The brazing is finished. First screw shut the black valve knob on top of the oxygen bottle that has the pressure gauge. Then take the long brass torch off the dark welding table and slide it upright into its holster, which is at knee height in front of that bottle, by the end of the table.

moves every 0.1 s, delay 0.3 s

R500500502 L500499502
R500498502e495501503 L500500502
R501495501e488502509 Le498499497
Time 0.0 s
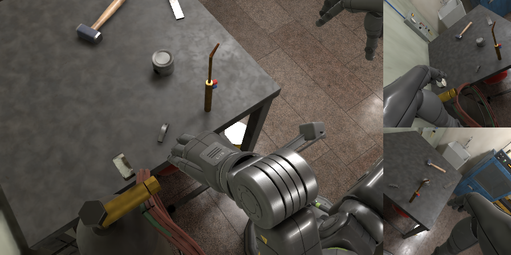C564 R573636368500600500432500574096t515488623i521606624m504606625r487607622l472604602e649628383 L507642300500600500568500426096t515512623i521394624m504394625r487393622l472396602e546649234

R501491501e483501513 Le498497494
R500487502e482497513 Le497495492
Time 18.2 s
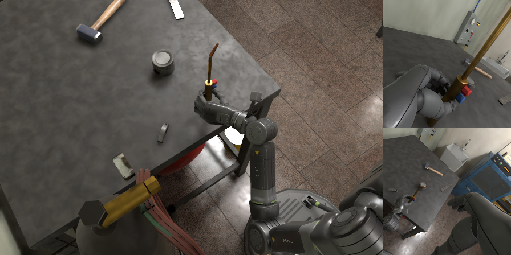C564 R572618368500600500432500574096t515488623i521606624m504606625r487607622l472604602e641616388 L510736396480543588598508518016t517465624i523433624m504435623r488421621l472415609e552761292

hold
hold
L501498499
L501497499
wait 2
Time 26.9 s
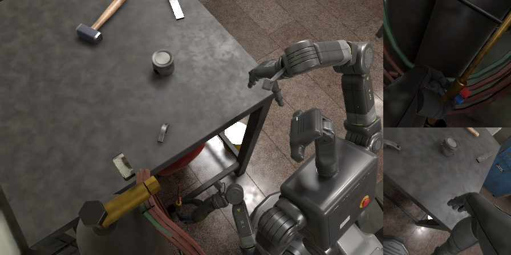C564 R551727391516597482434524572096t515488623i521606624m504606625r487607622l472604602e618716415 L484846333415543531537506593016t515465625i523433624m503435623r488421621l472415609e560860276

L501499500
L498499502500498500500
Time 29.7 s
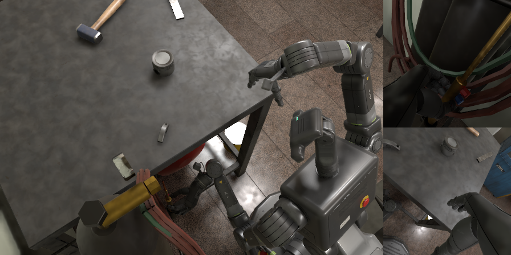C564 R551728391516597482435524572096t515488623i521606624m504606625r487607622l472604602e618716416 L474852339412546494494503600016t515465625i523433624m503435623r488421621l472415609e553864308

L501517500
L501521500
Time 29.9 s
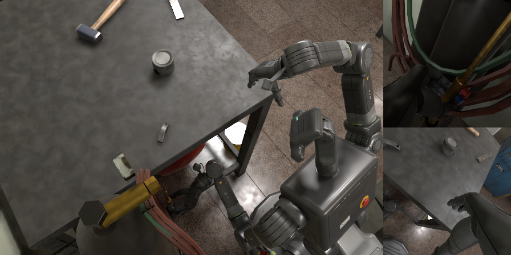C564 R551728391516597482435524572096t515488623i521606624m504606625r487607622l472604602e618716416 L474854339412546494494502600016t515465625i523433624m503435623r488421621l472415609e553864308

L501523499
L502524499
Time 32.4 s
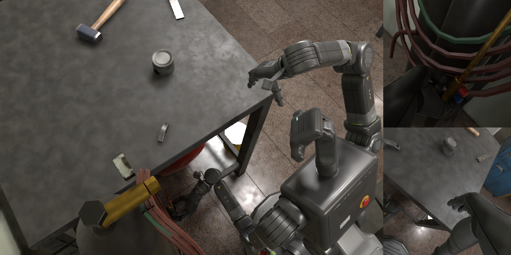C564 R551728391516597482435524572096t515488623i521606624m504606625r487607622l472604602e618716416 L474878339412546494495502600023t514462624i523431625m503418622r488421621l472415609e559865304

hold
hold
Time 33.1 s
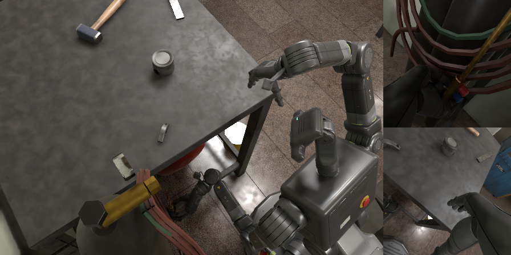C564 R551728391516597482434524572096t515488623i521606624m504606625r487607622l472604602e618716416 L474880340411546494494502600023t515461624i524430625m503418622r488421621l472415609e559865305

Lt499502500i500498500m500497500r500497500
Lt500508500i500494500m500494501r500494500l501497500
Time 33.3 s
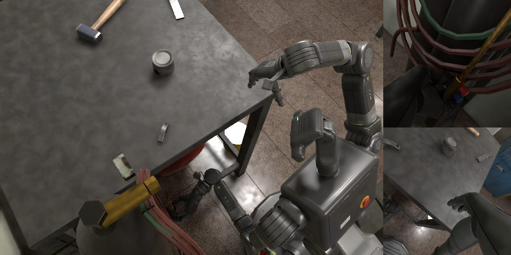C564 R551728391516597482435524572096t515488623i521606624m504606625r487607622l472604602e618716416 L474880339411546494494502600025t515463624i523429625m503418622r488421621l472415609e559865305

Lt500518500i499494500m500495502r500496500l501498500
Lt500522500i498497500m501498502r500499500l500498500
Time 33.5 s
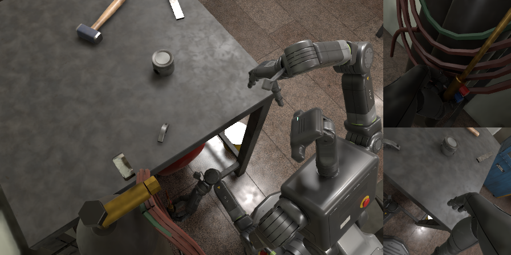C564 R551728391516597482435524572096t515488623i521606624m504606625r487607622l472604602e618716416 L474880339412546494494502600027t515464624i524428625m503415622r488419621l472413609e559865305

Lt500512501i498501501m501502502r500503500l500501500
Lt500503500m501503501r500504500l500502500
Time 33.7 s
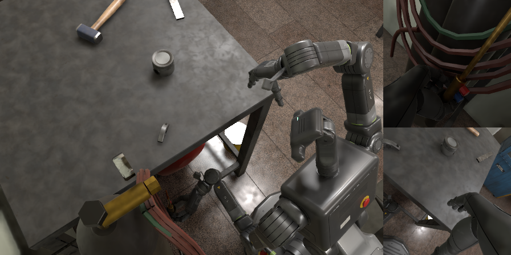C564 R551728391516597482435524572096t515488623i521606624m504606625r487607622l472604602e618716416 L474880339412546494494502600035t515468624i524424625m503412623r487415622l472411609e559865305

Li499501500m500504501r500504500l499500500
Lm500504501r500504500l499500499
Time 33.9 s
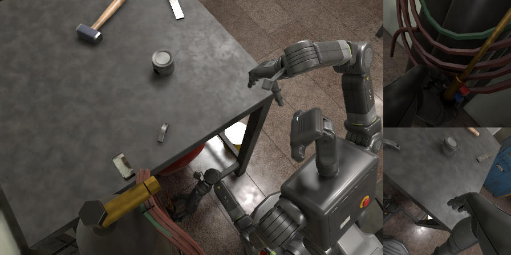C564 R551728391516597482435524572096t515488623i521606624m504606625r487607622l472604602e618716416 L474880339412546494494502600051t515483624i522422625m504411624r488415621l473411609e559865305

Lm500504500r500505500l499502499
L502498500m500504500l500503499
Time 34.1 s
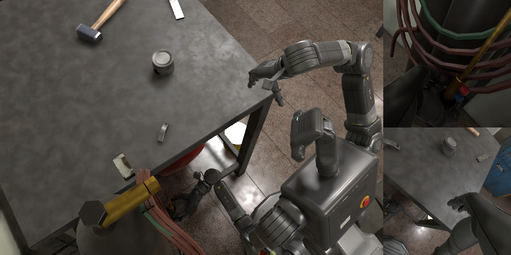C564 R551728391516597482435524572096t515488623i521606624m504606625r487607622l472604602e618716416 L474880340412546494494502600050t515483624i521424626m504413625r488418621l473415610e559865305

L507497500m500504500l500504499
L513497500m500505500l499501499
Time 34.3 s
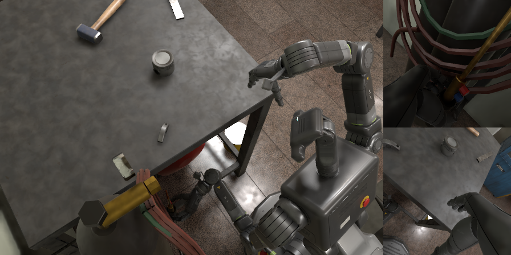C564 R551728391516597482435524572096t515488623i521606624m504606625r487607622l472604602e618716416 L474880340412546494494502600048t515483624i521424625m504416626r488420622l473416611e559865305

L518496501m500505500l500502499
L522494501500501500500
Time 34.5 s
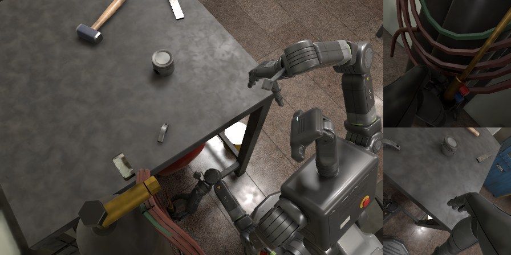C564 R551728391516597482435524572096t515488623i521606624m504606625r487607622l472604602e618716416 L474880340412546494494502600047t515483624i521424625m504418625r488423622l473418610e559865305

L528491500500504500500l500501500
L534489500500509500500e519499478
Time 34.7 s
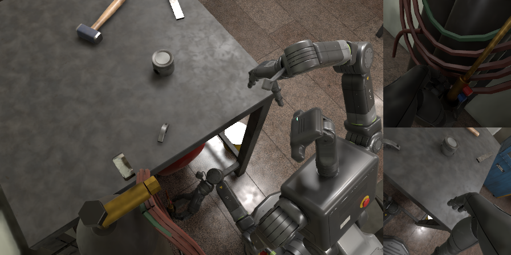C564 R551728391516597482434524572096t515488623i521606624m504606625r487607622l472604602e618716416 L477880340412546494495502600045t515482624i521424625m504421625r488423622l472420609e561865305

L540487500500511500500e522498472
L540486500500512500500e521497472
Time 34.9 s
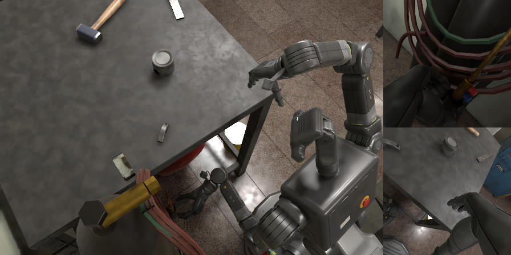C564 R551728391516597482434524572096t515488623i521606624m504606625r487607622l472604602e618716416 L482879340412547495496502600044t515482624i521424625m504424625r488423622l473421609e563865304

L532489500500510500500
L522492500500507500500
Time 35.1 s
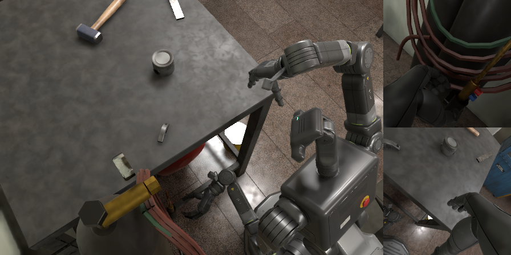C564 R551728391516597482434524572096t515488623i521606624m504606625r487607622l472604602e618716416 L489876341412547501503502600044t515482624i521424625m504424625r488423622l472421609e568865300

L511495500
hold
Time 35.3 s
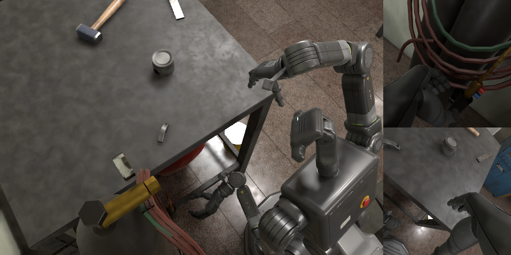C564 R551728391516597482435524572096t515488623i521606624m504606625r487607622l472604602e618716416 L497874341412547509511502599044t515483624i521424625m504424625r488423622l472421609e572864294

L500499500500500501500
hold
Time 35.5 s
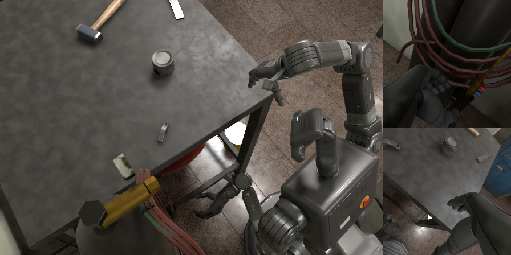C564 R551728391516597482435524572096t515488623i521606624m504606625r487607622l472604602e618716416 L501873341413547512515502599044t515483624i521424625m504424625r488423622l472421609e575864291

hold
hold
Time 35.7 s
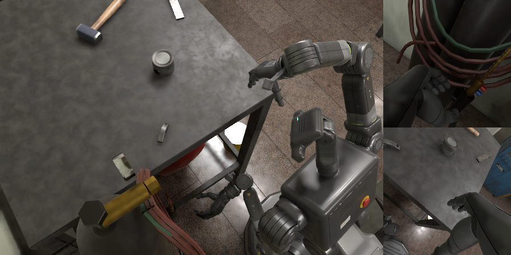C564 R551728391516597482435524572096t515488623i521606624m504606625r487607622l472604602e618716416 L501873341413547512515502599044t515483624i521424625m504424625r488423622l472421609e576863290

hold
hold
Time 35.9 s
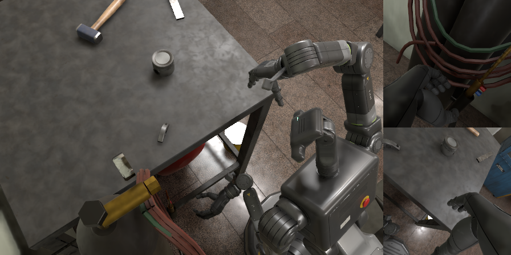C564 R551728391516597482435524572096t515488623i521606624m504606625r487607622l472604602e618716416 L501873341412547512515502599044t515483624i521424625m504424625r488423622l472421609e576863290

hold
hold
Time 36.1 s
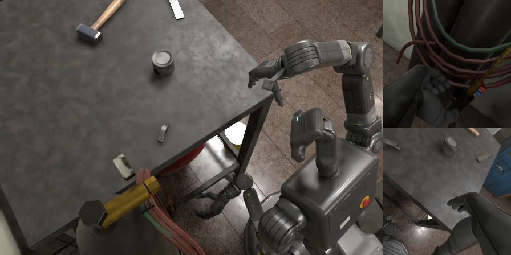C564 R551728391516597482434524572096t515488623i521606624m504606625r487607622l472604602e618716416 L501873341412547512515502599044t515483624i521424625m504424625r488423622l472421609e576863290

hold
hold
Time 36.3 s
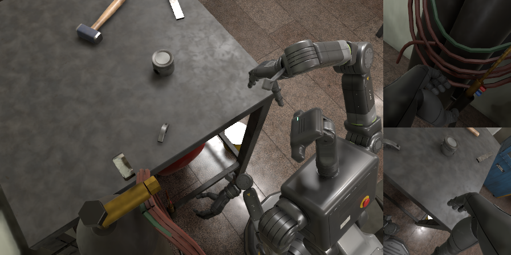C564 R551728391516597482434524572096t515488623i521606624m504606625r487607622l472604602e618716416 L501873341412547512515502599044t515483624i521424625m504424625r488423622l472421609e576863290

hold
hold
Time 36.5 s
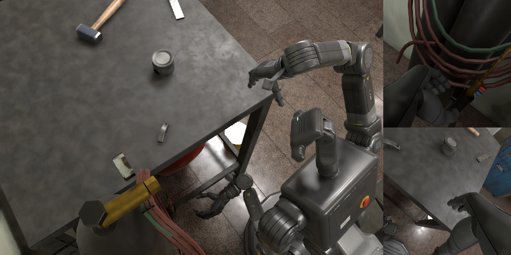C564 R551728391516597482434524572096t515488623i521606624m504606625r487607622l472604602e618716416 L501873341412547512515502599044t515483624i521424625m504424625r488423622l472421609e576863290

done
